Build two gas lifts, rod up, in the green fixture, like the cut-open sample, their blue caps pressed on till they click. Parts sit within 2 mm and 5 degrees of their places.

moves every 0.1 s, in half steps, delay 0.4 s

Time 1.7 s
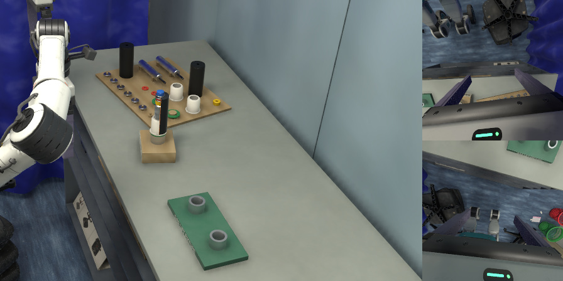C534 R427711546500600500549500413128e437656473 L390709661500600500451500587128e321659635

hold
R500496500 L500496500
R500484500e500484500 L500484500e500484500
R500470500e500468500 L500470500e500468500
R500460500e500460500 L500458500e500460500
R500452500e499458502 L500450500e502456497
R500450500e499458502 L500452500e502456497
R500458500e500460500 L500458500e500460500
R500460500e500460500 L500460500e500460500
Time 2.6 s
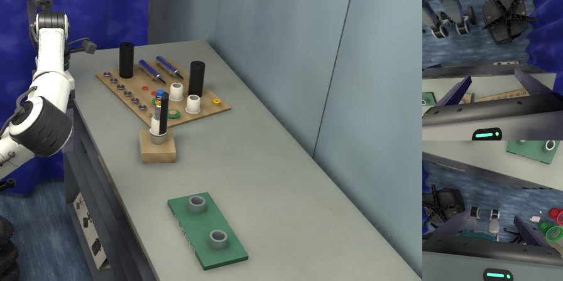C534 R427706546500600500549500413128e437652473 L390704661500600500451500587128e321655635

R500462500e500460500 L500462500e500460500
R500460500e500460500 L500460500e500460500
R500462500e500460500 L500462500e499462502
R500462500e500460500 L500462500e499462502
R500464500e500460500 L500464500e499462502
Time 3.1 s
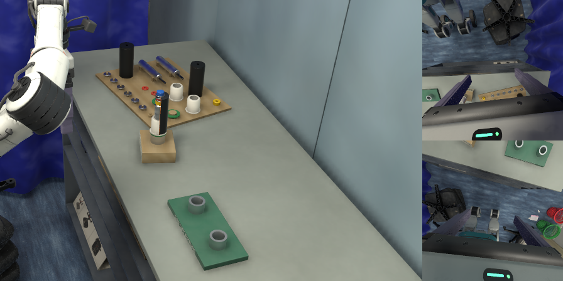C534 R427692546500600500549500413128e437638473 L390690661500600500451500587128e322641635

R500470500e503462500 L500470500e496462502
R500484500e503476500 L500484500e496474502
hold
hold
R500498500
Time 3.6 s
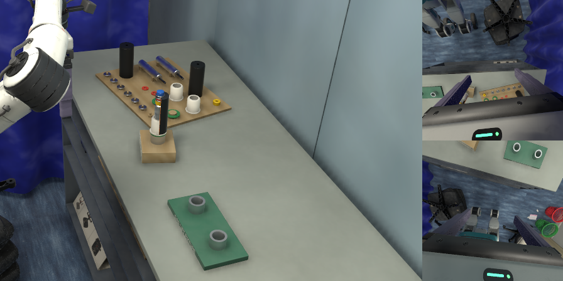C534 R427683546500600500549500413128e437629473 L390680661500600500451500587128e322632635

hold
hold
B503500501
B512500503
B525500506
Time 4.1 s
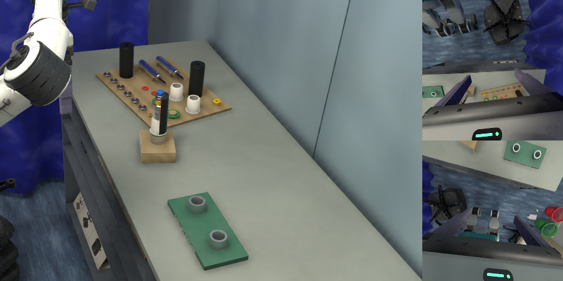C534 R427682546500600500549500413128e437626473 L390679661500600500451500587128e321629635

B538500509
B548501511
B555501513
B559501514
B561501515
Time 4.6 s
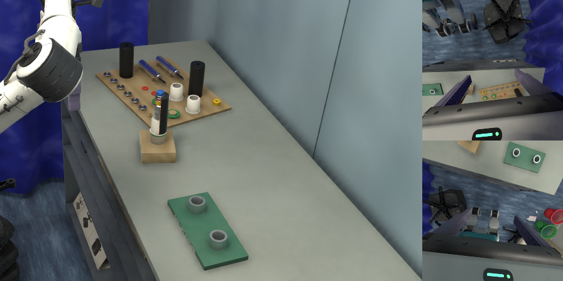C534 R435681553500600500551500414128e447626480 L396679666501600500449500586128e328629640

B559501515
B554500513
B547500511
B538500509
B527500507
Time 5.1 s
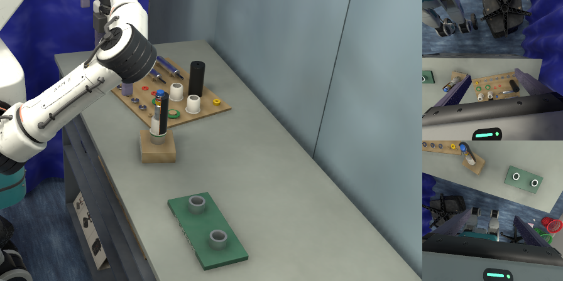C534 R461682575500600500556500417128e477626503 L416679687500600500444500583128e349629656

B514500504
B503501498
B499500489
B499500477
B500500465
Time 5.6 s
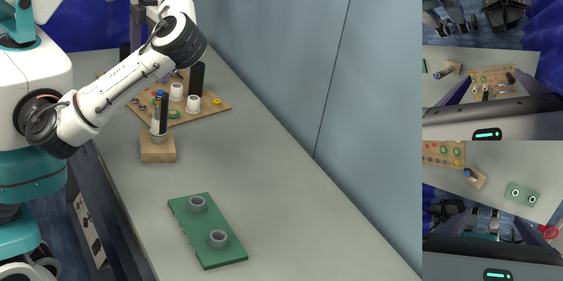C534 R475682589500600500558500419128e492626516 L427679698500600500442500581128e360629665

L504500501 B500500455
R501500498 L503500500 B500500446
B501500438
R501500498 L501500498 B501500432
B500500428
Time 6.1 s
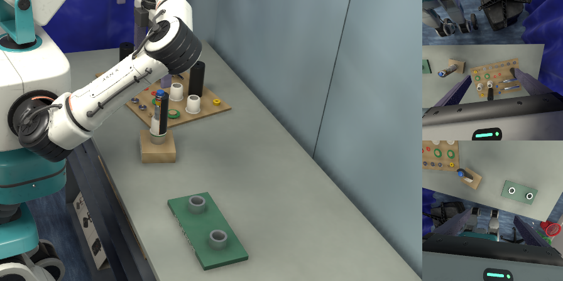C534 R478682579500600500549500413128e489626506 L441679694500600500451500587128e373629668

B500500425
B500500425
B500500427
L500500500 B500500430
B500500435
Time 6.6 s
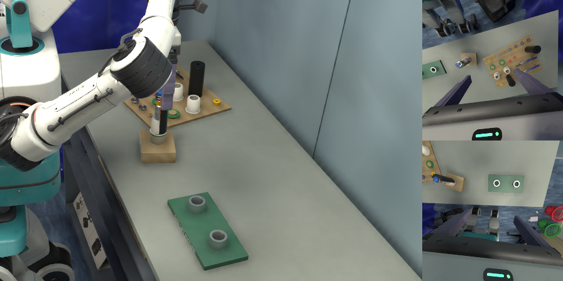C534 R483681555500600500525500403128e474626481 L478679675500600500475500597128e406629668

B500500442
B500500451
B500500461
L500500502 B500500472
B500500484
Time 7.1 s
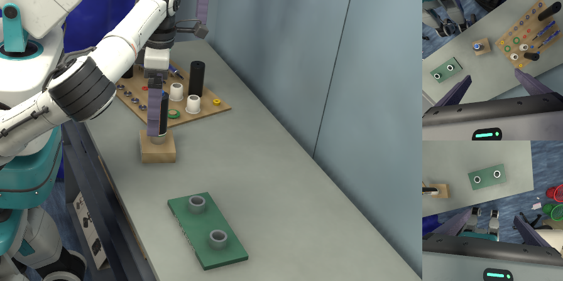C534 R482681530500600500498500400128e454626462 L508679647500600500501500600128e436629660

R500500502 L498500504
hold
hold
R500500500
hold
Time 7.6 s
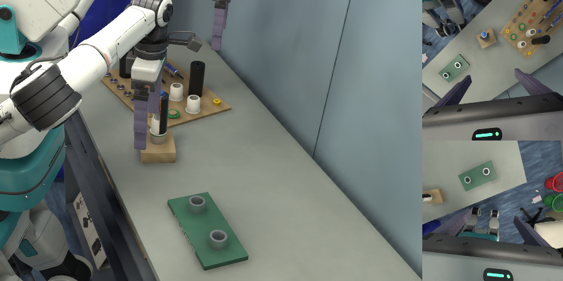C534 R479681522500600500489500401128e445626456 L517679636500600500511500599128e446629655

hold
hold
E512501
E538504
E572507
E600509
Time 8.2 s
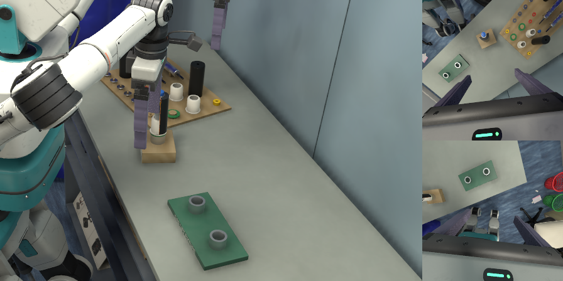C534 R479681522500600500489500401128e445626456 L516679636500600500511500599128e446629656

E614511
E610510
E587508
E553505
hold
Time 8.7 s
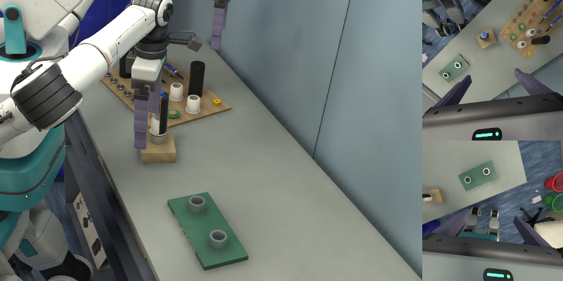C534 R479681522500600500489500401128e445626456 L516679636500600500511500599128e446629656

hold
hold
hold
hold
hold
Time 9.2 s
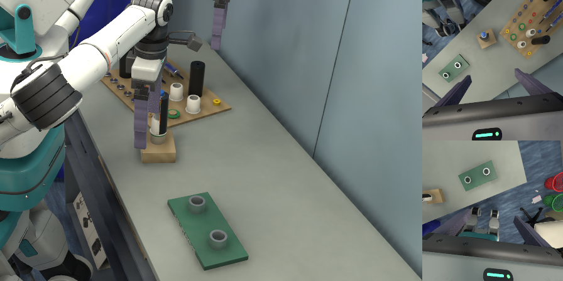C534 R479681522500600500489500401128e445626456 L516679636500600500511500599128e446629656

R494500485
R485500467
R476500447
R469500431
R466500421e453516434
R466500418
R465500420
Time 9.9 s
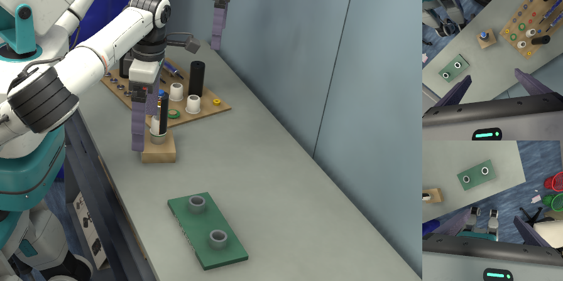C534 R478681519500600500489500401128e444627453 L516679636500600500511500599128e446629656

R465498420
R466498418e446532446
R465500420e445534450
R465500423e450538457
R470500429e455536463
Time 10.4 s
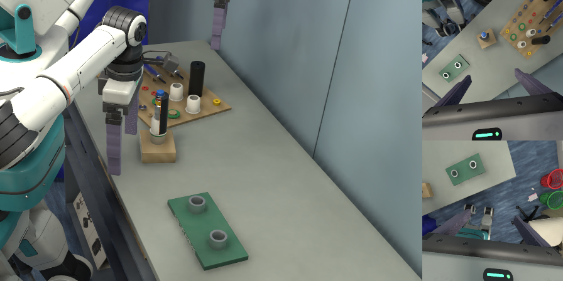C534 R468682495500600501489501401128e429635431 L516679636500600500511500599128e446629656

R478500448
R487500469
R494500485
hold
hold
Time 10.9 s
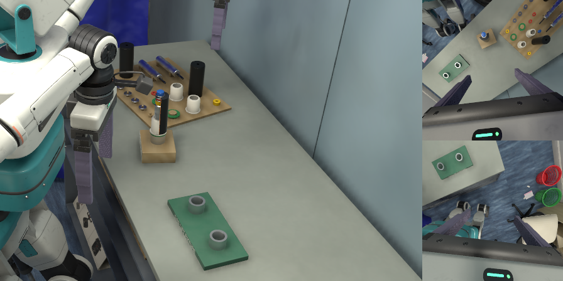C534 R459681474500600501489501401128e415645420 L516679636500600500511500599128e446629656

hold
L499500502
L499500504503500500500
L498500512504498498500
L496500517507498498500
L495500522510498498500
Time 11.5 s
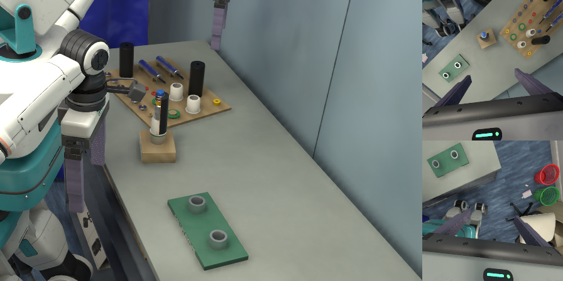C534 R457681471500600500489500401128e414646419 L516679636500600500511500599128e446629656

L494500529511498496500e482492503
L492500535512498494500e478490505
L491500539515498494500e475492508
L489500545518496494500e474492510
L488498550519496492500e470492509
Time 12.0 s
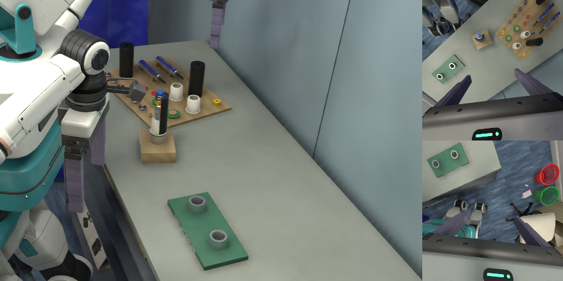C534 R457681471500600500489500401128e414646419 L515679641502600506509494599128e444629657

L486498553522498492500e467494509
L485498557522498492500e466494511
L482498560522498492500e461494513
L478498562523498490500e457496514
L475500562525498492500e455498515
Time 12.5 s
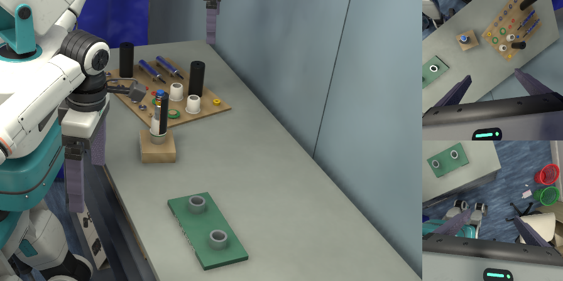C534 R457682471500600500489500401128e414646419 L512679653508597522505477597128e437626659

L475500562525500492500e455500515
L475502559523502490500e452504515
L473504555523504490500e449508515
L472508550523506490500e449510515
L473510543523508490500e448514517
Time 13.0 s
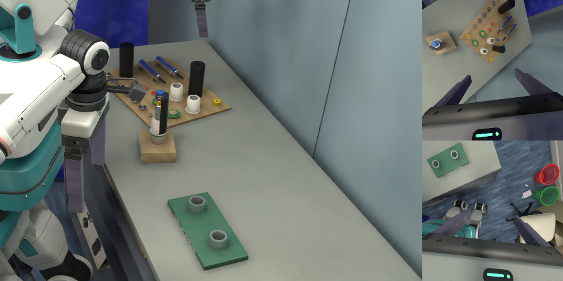C534 R457681471500600500489500401128e414646419 L507679670516589543501456590128e426625663

L477514535520510491500e449518518
L480520525518514491500e449522518
L481524513516516490500e448528517
L486526499516520490500e451532517
L490530484514524489500e453536516
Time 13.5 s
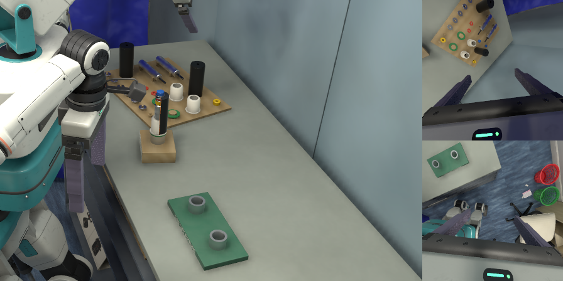C534 R457681471500600500489500401128e414646419 L499681685529574561501436577128e408629668

L495530468511526486500e456540519
L512520456516536487500e464546519
L547488461530548488500e482544519
L577450475547552489500e501538518
L584430478559552491500e512534517
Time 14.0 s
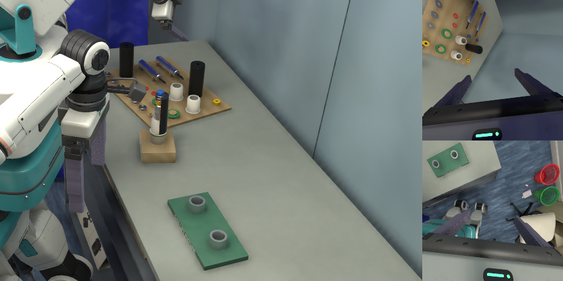C534 R457681471500600500489500401128e414646419 L496688684548561563507426567128e397636672

L581424470564550490500e512534517
L574420457568548489500e513534516
L573418436567552485500e513542516
L575420414558556480500e515550520
L567426402550558476500e520556519
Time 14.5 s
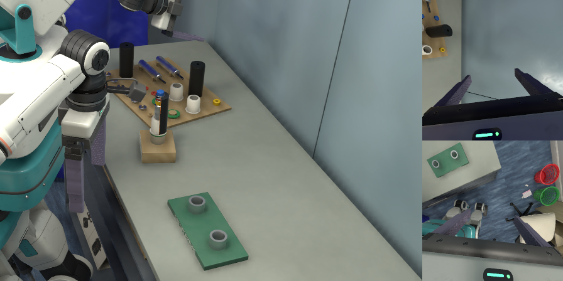C534 R457681471500600500489500401128e414646419 L514676674583527549521404517128e394650679

L551436392547558477500e520552516
L534446386549556478500e527548511
L519458381553554476500e531544510
L507474380557552477500e538542507
L498492382560548477500
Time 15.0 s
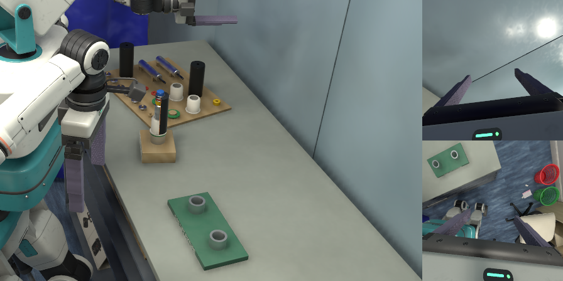C534 R457681472500600500489500401128e414646419 L532656650600492505495409458128e400663683

L488506385561548475500
L480526391566546476500
L475542400567544477500
L472558410567542477500
L471572425568540480500
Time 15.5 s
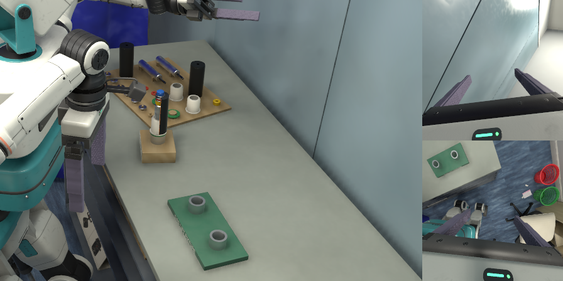C534 R457681471500600500489500401128e414646419 L534650620588483456454444431128e408672685

L471580443569538481500
Re500502500 L473586463568538483500e543498491
L477590481565536486500e542492490
L477596497571538485500e543486486
L483592515568534489500e539484487
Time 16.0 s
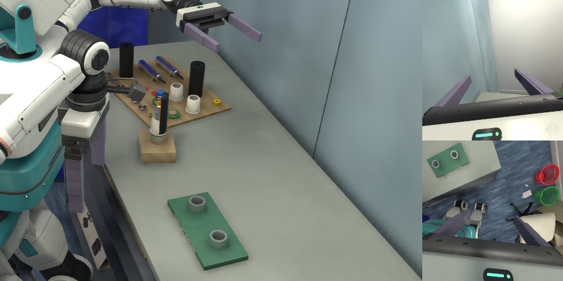C534 R457681471500600500489500401128e414646419 L527665595560509421420503440128e421676684

L486580533565528493500e536482488
L489570545562526496500e534480486
L490562556559524497500e529476487
L493550566557522500500e526476487
L493538572554520503500e527476486
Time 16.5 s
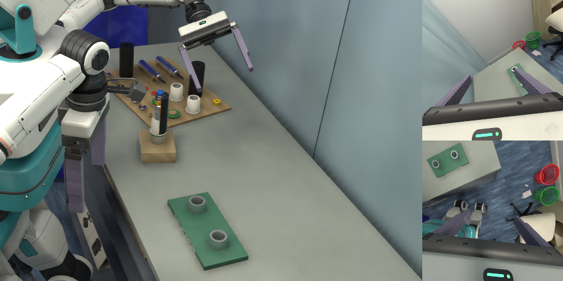C534 R457681471500600500489500401128e414646419 L521692596536558427410542489128e434673681

L495528576552516503500e520476488
L495518576549514503500e517474488
L494506575545512505500e519476487
L492498573541508507500e516476487
L493494569538506507500e512478489
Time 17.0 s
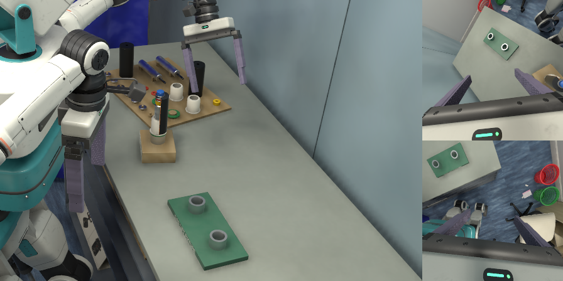C534 R457681471500600500489500401128e414646419 L519704612525587457412539528128e440668678

L492488563533504506500e512478489
L490486556531504507500e506482492
L490484551526502506500e506484492
L490484544522500505500e505488494
L492484535519500505500e506486492
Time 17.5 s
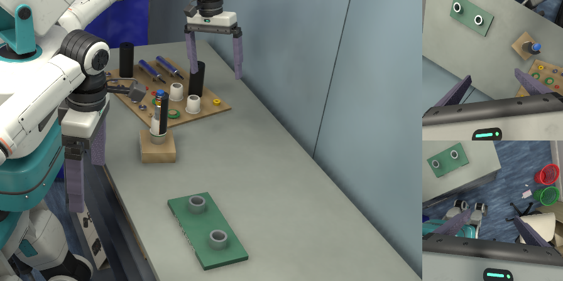C534 R457681471500600500489500401128e414646419 L517704633517598492414519547128e444661675

L493486528515502504500e502486494
L495488522510500503500
L497492513507500501500
L498498506504500501500
hold
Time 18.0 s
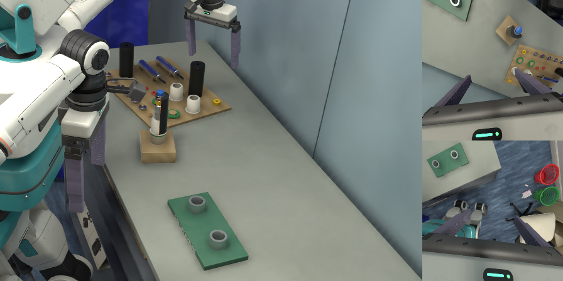C534 R457681471500600500489500401128e414646419 L515700645512598513414503551128e446657673

hold
L497490513
L494482529
L492484558
L492490586
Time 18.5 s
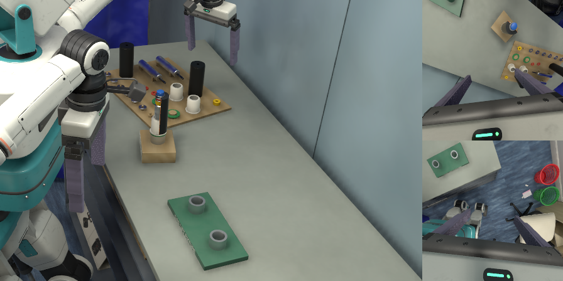C534 R457681471500600500489500401128e414646419 L514698648511598518414500551128e446656672

L502498605
L516504613
L533510615
L543512612
L535512606e521488486
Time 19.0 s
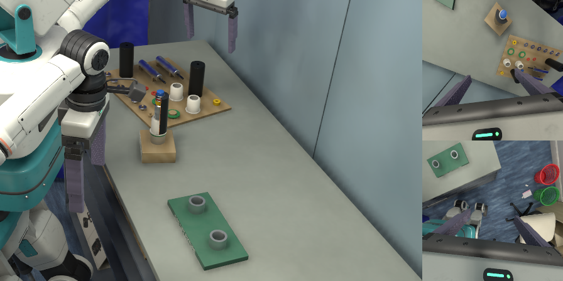C534 R457681471500600500489500401128e414646419 L513695663511598517414500552128e442658675

L517510596e510488490
L479508583e481506510
L440508575
L414508572
L405508570
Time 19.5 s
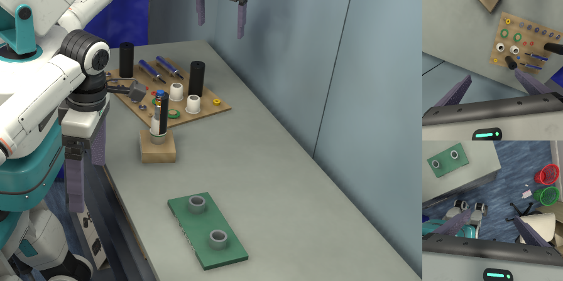C534 R457681471500600500489500401128e414646419 L521698696510598517414500551128e444658674

L410510576
L424512585
L442516584
L458518577
L474520554
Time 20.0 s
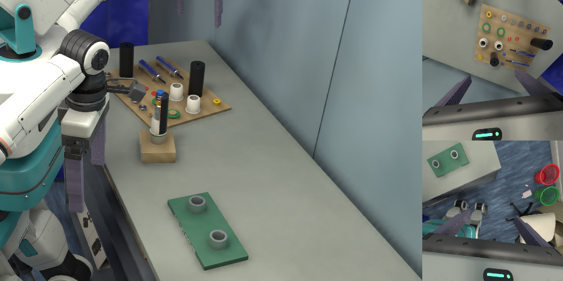C534 R457681471500600500489500401128e414646419 L499700717511598517414501552128e428668682

L489518530
L497510513
hold
hold
hold
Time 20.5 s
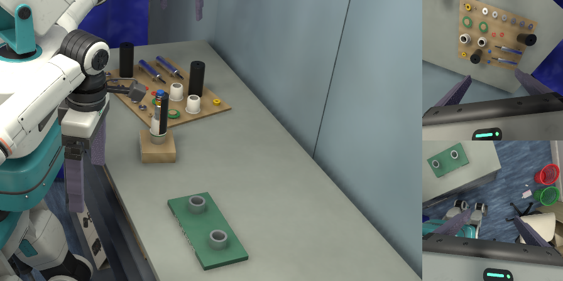C534 R457681471500600500489500401128e414646419 L488705733511598517414501552128e425671683

hold
L493490505503492500500
L484482510503480500500
L473494517504466498500
L463516524505454497484
L460536527507444498500
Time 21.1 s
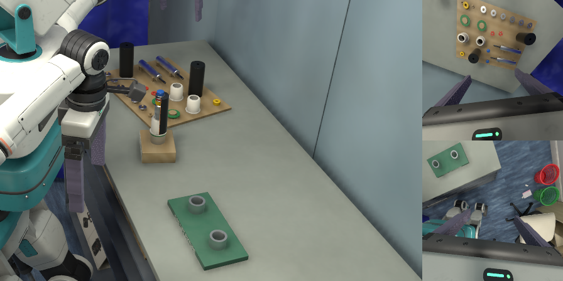C534 R457681471500600500489500401128e414646419 L488706734511598518414500551128e425671683

L461546525510436500460
L465550521510432500500
L465552518510432500460
L465556518510432503500
L465564518510434503500
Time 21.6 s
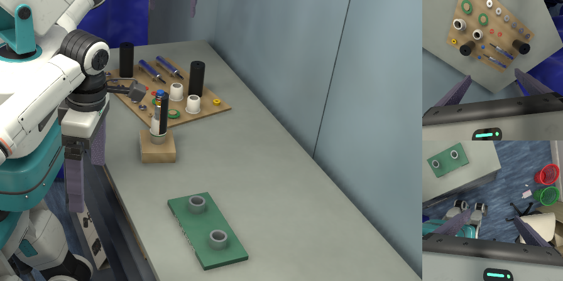C534 R457681471500600500489500401128e414646419 L480707740505597525402500517128e421675684

L469580516507450501460
L474598513504468501460
L481610508502484501460
L491610505
L495598503
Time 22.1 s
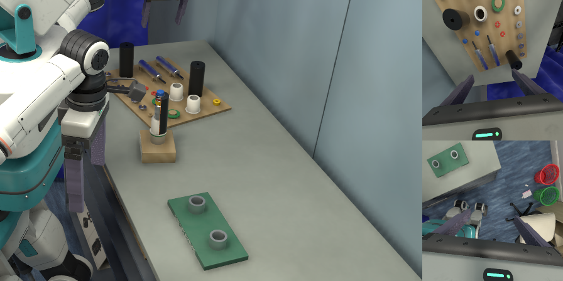C534 R457681471500600500489500401128e414646419 L470723745483593531411499454100e420677684

L499580502
L500556500
L500534500
L501518498
L501510498
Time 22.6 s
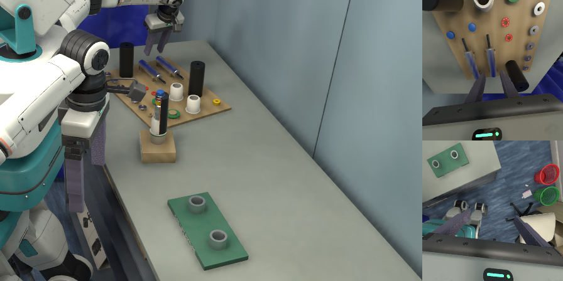C534 R457681471500600500489500401128e414646419 L466754747477592530420499441042e421679684

hold
hold
hold
L500514500
L498530499
